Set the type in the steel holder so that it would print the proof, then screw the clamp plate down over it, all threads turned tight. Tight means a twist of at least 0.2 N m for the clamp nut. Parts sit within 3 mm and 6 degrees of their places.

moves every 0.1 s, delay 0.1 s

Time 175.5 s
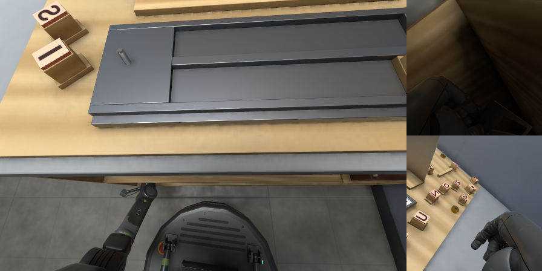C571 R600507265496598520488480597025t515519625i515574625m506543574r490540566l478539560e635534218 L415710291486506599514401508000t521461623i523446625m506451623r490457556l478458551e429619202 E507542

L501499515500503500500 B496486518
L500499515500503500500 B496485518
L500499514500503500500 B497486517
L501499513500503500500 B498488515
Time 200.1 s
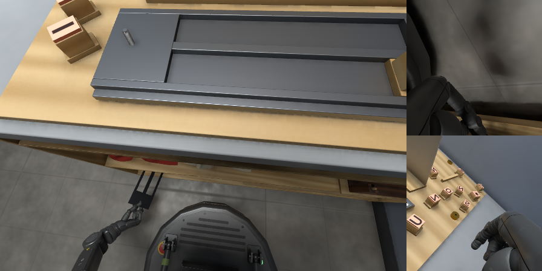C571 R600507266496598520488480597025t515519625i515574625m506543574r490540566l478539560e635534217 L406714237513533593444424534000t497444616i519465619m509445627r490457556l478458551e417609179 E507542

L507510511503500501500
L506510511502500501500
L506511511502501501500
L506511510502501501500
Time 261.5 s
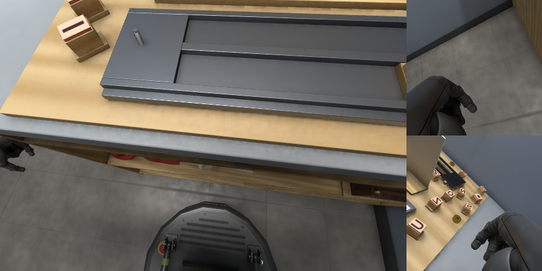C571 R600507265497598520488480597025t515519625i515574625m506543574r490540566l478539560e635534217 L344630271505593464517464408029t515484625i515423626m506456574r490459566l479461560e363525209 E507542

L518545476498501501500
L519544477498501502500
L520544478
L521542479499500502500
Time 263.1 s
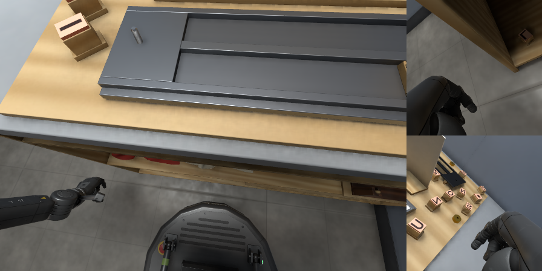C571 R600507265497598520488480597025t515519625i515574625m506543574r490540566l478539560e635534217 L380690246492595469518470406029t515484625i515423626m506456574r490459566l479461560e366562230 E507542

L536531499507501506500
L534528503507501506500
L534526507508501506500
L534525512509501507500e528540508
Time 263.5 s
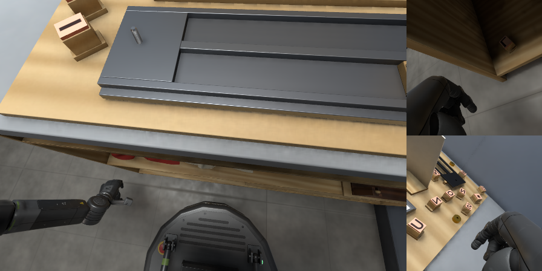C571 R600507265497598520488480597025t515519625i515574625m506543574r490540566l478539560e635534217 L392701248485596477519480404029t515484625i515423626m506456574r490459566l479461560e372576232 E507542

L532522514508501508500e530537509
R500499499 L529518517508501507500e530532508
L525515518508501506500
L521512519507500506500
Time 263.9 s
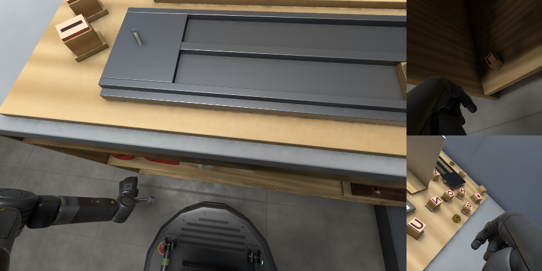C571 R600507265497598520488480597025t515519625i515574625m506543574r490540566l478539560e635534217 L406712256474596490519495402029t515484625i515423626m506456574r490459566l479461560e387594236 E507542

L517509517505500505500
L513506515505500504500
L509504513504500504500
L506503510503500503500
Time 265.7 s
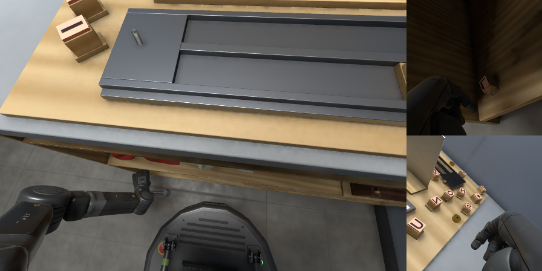C571 R600507265497598520488480597025t515519625i515574625m506543574r490540566l478539560e635534217 L412716265466594498519504402029t515484625i515423626m506456574r490459566l479461560e396602238 E507542

L501503507501500501500
L501503510501500501500
L501504513502500501500
L501505515502500501500
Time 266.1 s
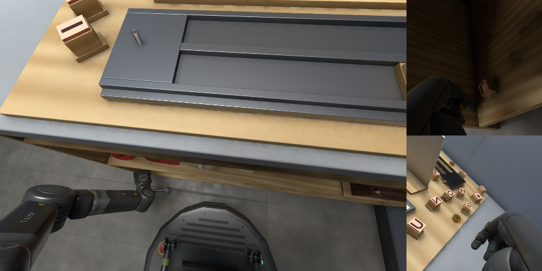C571 R600507265497598520488480597025t515519625i515574625m506543574r490540566l478539560e635534217 L412717268465594499519506402029t515484625i515423626m506456574r490459566l479461560e398603238 E507542

L502506518502500501500e513506508
L501506520502500502500
L501506522
L501506521501500501500
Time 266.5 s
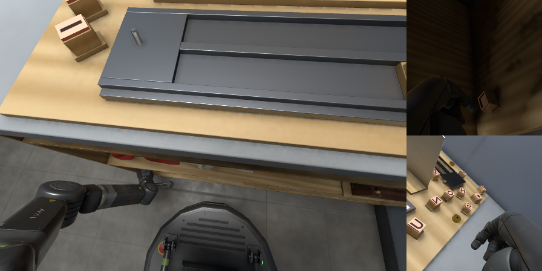C571 R600507265497598520488480597025t515519625i515574625m506543574r490540566l478539560e635534217 L413720276462593502518509402029t515484625i515423626m506456574r490459566l479461560e403605241 E507542

L501505520
L501504518501500500500
L501503515
L501502512
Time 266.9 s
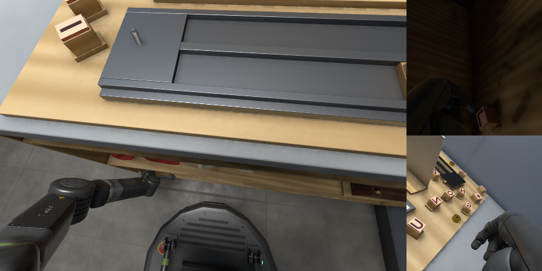C571 R600507265497598520488480597025t515519625i515574625m506543574r490540566l478539560e635534217 L413722284462592503518510402029t515484625i515423626m506456574r490459566l479461560e408607243 E507542

L500501509
L500500506
L501500503
hold
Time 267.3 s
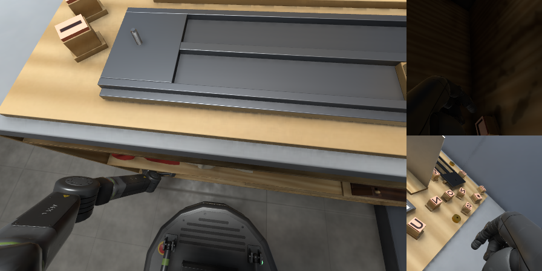C571 R600507265497598520488480597025t515519625i515574625m506543574r490540566l478539560e635534217 L413723287462592503518510402029t515484625i515423626m506456574r490459566l479461560e410608244 E507542

hold
hold
L498503500
L496506500
L495508499
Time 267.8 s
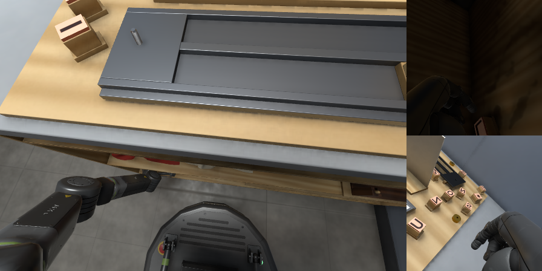C571 R600507265497598520488480597025t515519625i515574625m506543574r490540566l478539560e635534217 L413724288462592503518510402029t515484625i515423626m506456574r490459566l479461560e411608244 E507542

L495507499
L497506500
L497505501t500495500i500503500
Lt500494500i500505500
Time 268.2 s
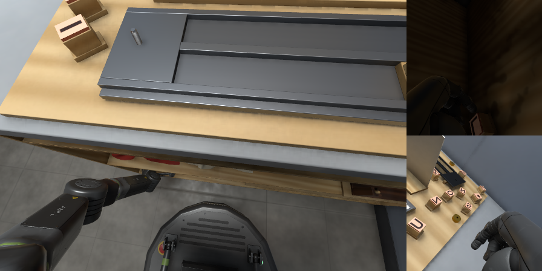C571 R600507265497598520488480597025t515519625i515574625m506543574r490540566l478539560e635534217 L411727288462592503518510402027t515483625i515424626m506456574r490459566l479461560e416611243 E507542

L499501500t500497500i500502500
L499500500t500493499i500506499m500500499r500500499l500500499
Lt500495500i500505500m500501500r500501500l500501500
Lm500500501
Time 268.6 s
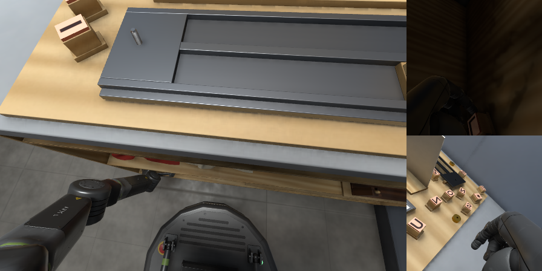C571 R600507265497598520488480597025t515519625i515574625m506543574r490540566l478539560e635534217 L411728288462592503518510402019t516476624i515429625m506456574r490460566l479461559e417611242 E507542

Lt500497500i500504500m500500501r500500501
Li500503499l500499500
Lt500494498i501506498m500500498r500499498l500499498
Lt500490497i501510497m500500497r500500497l501500497
Lt500489497i501510498m500500497r500500497l501499497
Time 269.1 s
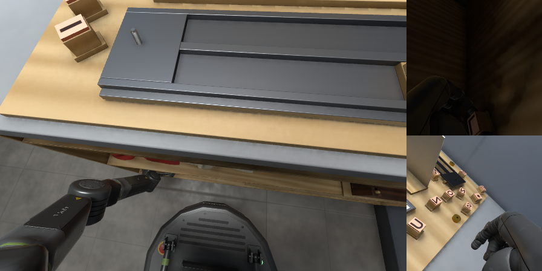C571 R600507265497598520488480597025t515519625i515574625m506543574r490540566l478539560e635534217 L411728288462592503518510402014t515474624i515432625m506457574r490460566l478461559e417611242 E507542

Lm500500497r500500497l501499497
Lt501490498m500500497r500500497
L500498500m500500497r500500497l500500498
L500496498m500500497r500500497l500500498
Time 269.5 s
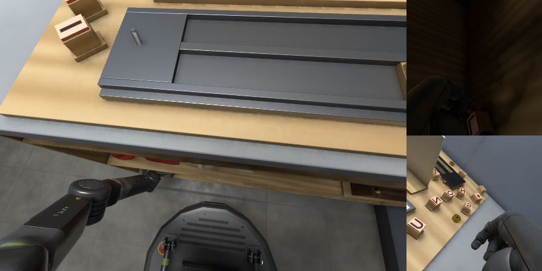C571 R600507265497598520488480597025t515519625i515574625m506543574r490540566l478539560e635534217 L411728288462592503518510402013t515473624i515432625m506457569r490460561l479460555e417611242 E507542

L500494496
L500494494m500500497r500499497l500499498
L501495495
L501496497m500500497l500499498
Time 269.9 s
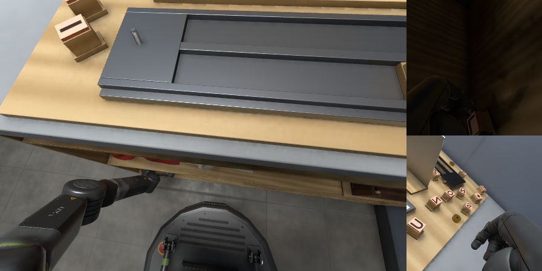C571 R600507265497598520488480597025t515519625i515574625m506543574r490540566l478539560e635534217 L411726286462592503518511402013t515473624i515432625m506457567r490460558l479460553e414610242 E507542

Lm500499498r499499499
hold
hold
L499499496m500499499r500499499e501500502
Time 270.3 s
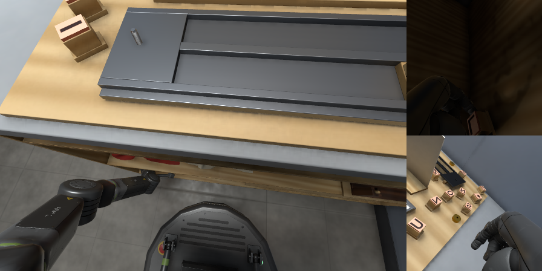C571 R600507265497598520488480597025t515519625i515574625m506543574r490540566l478539560e635534217 L411725286462592503518510402014t515473624i515432625m506456564r490458557l478459551e412610242 E507542

L499499492e499499501
L498498488500499500500e495499498
L497497484
L495495480
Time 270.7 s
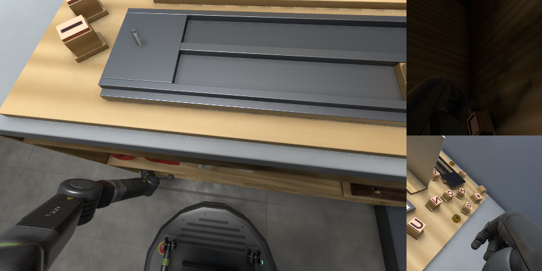C571 R600507265497598520488480597025t515519625i515574625m506543574r490540566l478539560e635534217 L411725282462592502519510402014t515473624i515432625m506455563r490458556l478459551e410609242 E507542

L494494477500499500500
L492493474
L490492472500498499500
L486489470499497499500
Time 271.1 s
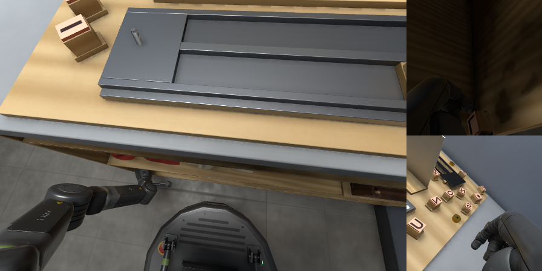C571 R600507265497598520488480597025t515519625i515574625m506543574r490540566l478539560e635534217 L409723274462592502520510403014t515473624i515432625m506455563r490458556l478459551e405607239 E507542

L484486469499496499500e478489492
L480483468499495499500e476486493
L477480469500494499500e474484492
L474478471500494500500
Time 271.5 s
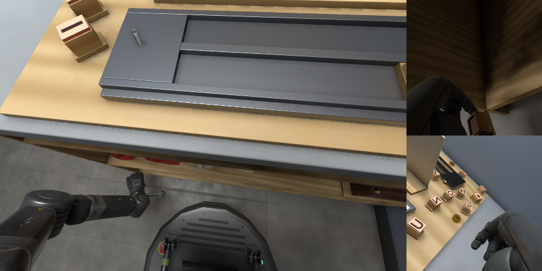C571 R600507265497598520488480597025t515519625i515574625m506543574r490540566l478539560e635534217 L402718261463593499525509404014t515473624i515432625m506455563r490458556l478459551e396603235 E507542

L473476473499493499500
L472474476499493499500
L470472479499492499500
L470472482500492500500
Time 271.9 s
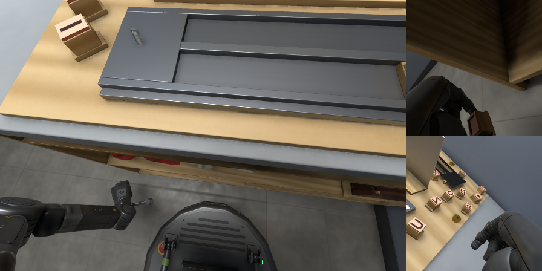C571 R600507265497598520488480597025t515519625i515574625m506543574r490540566l478539560e635534217 L390707248465593494536508407014t515473624i515432625m506455563r490458556l478459551e382591230 E507542

L470472485500492500500
L470472487500492499500
L469471488500492499500e480468498
L469470489500491499500
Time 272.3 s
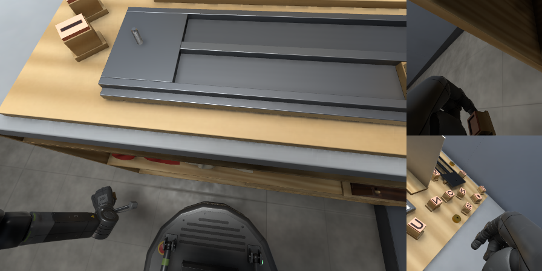C571 R600507265497598520488480597025t515519625i515574625m506543574r490540566l478539560e635534217 L378695242466594490547508412014t515473624i515432625m506455563r490458556l478459551e373579227 E507542

L470470491500491500500
L469469493500491500500
L470469494500492500500
L470469495500492500500
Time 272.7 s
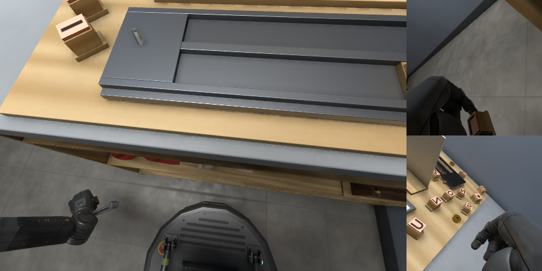C571 R600507265497598520488480597025t515519625i515574625m506543574r490540566l478539560e635534217 L367684238468594486556507418014t515473624i515432625m506455563r490458556l478459551e367568226 E507542

L470470496500492500500
L472472497500492499500
L475474498500493499500
L477476499500494500500
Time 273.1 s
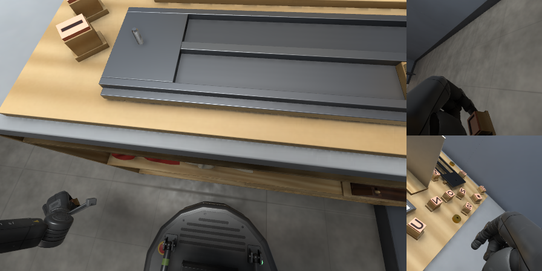C571 R600507265497598520488480597025t515519625i515574625m506543574r490540566l478539560e635534217 L354671236471594482566507425014t515473624i515432625m506455563r490458556l478459551e363551222 E507542

L480478499500494500500
L482481500500495500500
L484483500500496500500
L487485500500496500500
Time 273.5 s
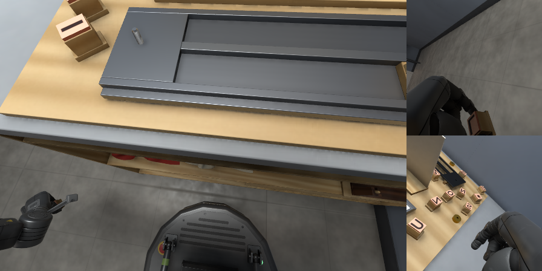C571 R600507265497598520488480597025t515519625i515574625m506543574r490540566l478539560e635534217 L346663236472594480571507430014t515473624i515432625m506455563r490458556l478459551e362543221 E507542

L489487499500497500500
L492490500500498500500
L494493500500498501500
L497496500
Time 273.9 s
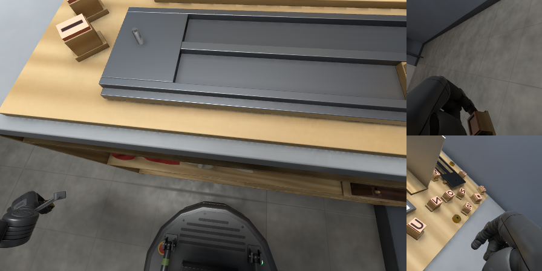C571 R600507265497598520488480597025t515519625i515574625m506543574r490540566l478539560e635534217 L342658236473594479574506434014t515473624i515432625m506455563r490458556l478459551e362538220 E507542

hold
hold
L500498499
R500494497501500500500e500497497 L500495500e500496498
R500487496e500490494 L500489501501500500500e499490496
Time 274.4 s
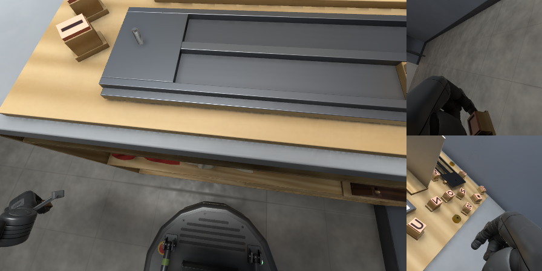C571 R600507265497598520488480597025t515519625i515574625m506543574r490540566l478539560e635534217 L341658236473594479575507434014t515473624i515432625m506455563r490458556l478459551e362537220 E507542

R500480495502500500500e499481489 L500482502e499484492
R500475496e499477487 L500477500e499479491
R500471497e498473491 L500472501501500500500e499475490
R500470499e497471494 L500471499e499473489
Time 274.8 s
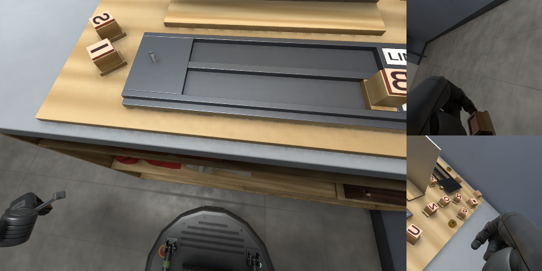C567 R601510270497597522489478597025t515519625i515574625m506543574r490540566l478539560e635536220 L341661244473594480575508434014t515473624i515432625m506455563r490458556l478459551e362540223 E507542

R500473500e498472491 L500472500e499475489
R500478499e499476486 L500477500e499480490
R501479499e499477485 L501479500e499481490
R501476499e499475487 L501476500e499479490
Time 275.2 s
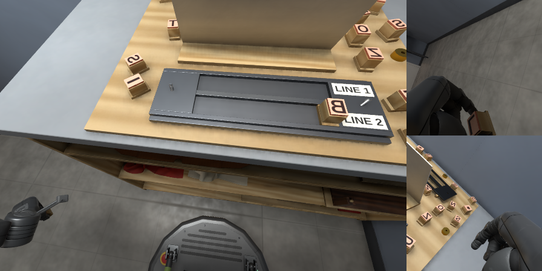C563 R601514278497598521489478597025t515519625i515574625m506543574r490540566l478539560e635541224 L342665253473594480575508434014t515473624i515432625m506455563r490458556l478459551e362546229 E507542

R500479499e499477487 L500479499e499481491
R500480500e499479490 L500480499e499482491
R500480501e499478490 L501479499e500482491
R500477501e498476491 L500476499e499479490
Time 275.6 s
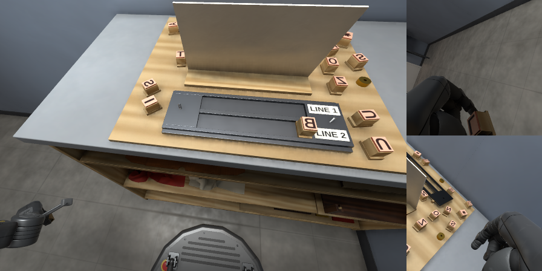C559 R602519286497598522489478597025t515519625i515574625m506543574r490540566l478539560e636545227 L343671262473594481574508434014t515473624i515432625m506455563r490458556l478459551e363553234 E507542

R501478500e498475491 L500477499e500480490
R501477501e498475493 L500477499499500500500e500480490
R501478502e498476494 L500477499t502490498r500499500e500480490
R500479502499500500500e498476494 L500477499e500480490
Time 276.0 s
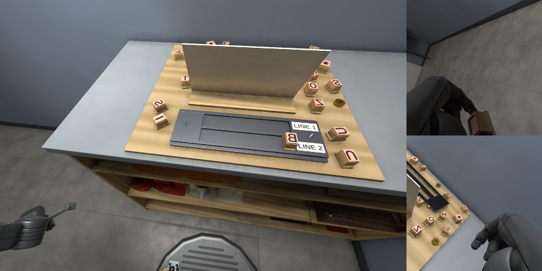C554 R604525295497598522490478597025t515519625i515574625m506543574r490540566l478539560e635548233 L344676271473594480574508433014t515473624i515432625m506455563r490458556l478459551e363558238 E507542

R501484502e499478490 L500482498499500500500e500485491
R501488502e499483490 L500487498e501490492
R501494502 Le501496496
R500498502 L500497500
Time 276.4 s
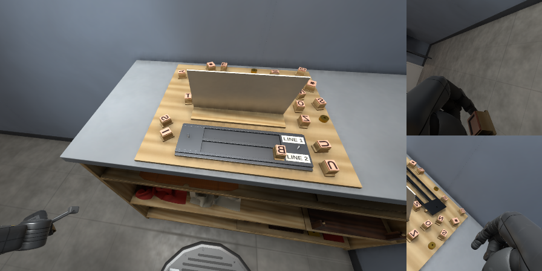C551 R605529302497598520490479597025t515519625i515574625m506543574r490540566l478539560e636552236 L345680277473594479574507433014t516473624i515432625m506455563r490457556l478459551e364564242 E507542

hold
hold
hold
hold
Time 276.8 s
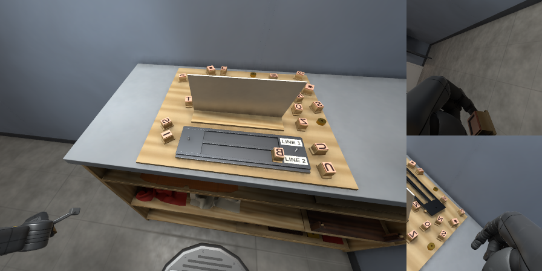C551 R605530303497598521490479597025t515519625i515574625m506543574r490540566l478539560e636553236 L345681277473594479574507433014t516473624i515432625m506455563r490457556l478459551e364565242 E507542

L498499504
L496499508
L495500511499499500500
L494500513
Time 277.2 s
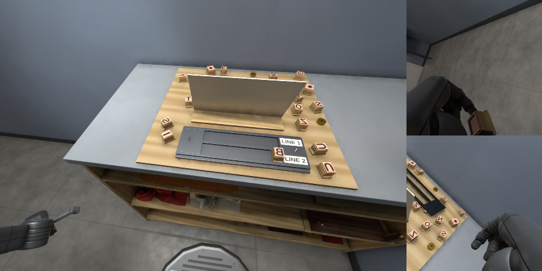C551 R604530303497598521490479597025t515519625i515574625m506543574r490540566l478539560e636553237 L344681279473594479574507433014t516473624i515432625m506455563r490457556l478459551e365565243 E507542

L492500517499499500500
L490500521500499500500t499490498
L488499525500498500500
L487498528500498500500
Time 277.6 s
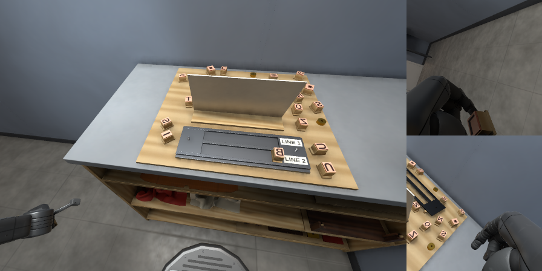C551 R604530303497598521490479597025t515519625i515574625m506543574r490540566l478539560e636553237 L340682287473594478575506435014t516473624i515432625m506455563r490457556l478459551e366569244 E507542

R501500500 L486495532499498500500
L486493535499498500500
L485489539
L486487542500499500500
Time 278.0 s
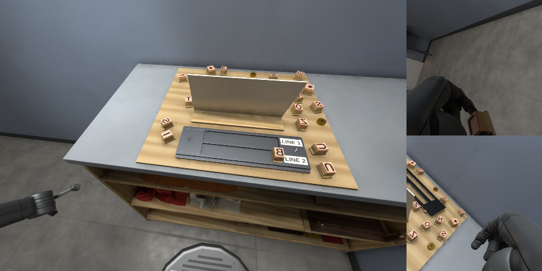C551 R605530303497598521490479597025t515519625i515574625m506543574r490540566l478539560e636553236 L334680300474593476577505437014t515473624i515432625m506455563r490457556l478459551e368574248 E507542

L487482544
L489479543
L491476541500500501500
L493473541501500501500t501490497
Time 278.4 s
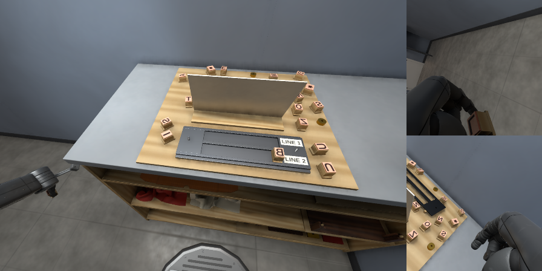C551 R605530303497598521490479597025t515519625i515574625m506543574r490540566l478539560e636553236 L328673318475593475578504438014t515473624i515432625m506455563r490457556l478459551e371578255 E507542

L496470539
L498467538501501501500
L502466536501502501500
L503464533501503501500
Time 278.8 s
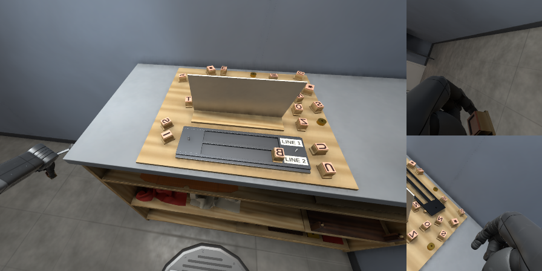C551 R605530303497598521490479597025t515519625i515574625m506543574r490540566l478539560e636553236 L327661334474593476577506437014t515472624i515432625m506455563r490457556l478459551e374578263 E507542

L506462530501503501500
L509461528502503501500
L512459526502503501500
L514459523501504500500
